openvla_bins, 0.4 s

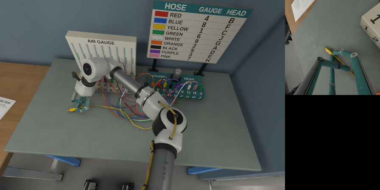R -342 67 738, -53 60 60, 77 4 64, 34, tips 0 53 154, 7 3 200, -8 3 200. Base. Camera 692, 6 -53 -84

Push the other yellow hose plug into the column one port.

129 124 123 129 130 125 28 128 128 128 129 128 128 128 128 128 128 128 128
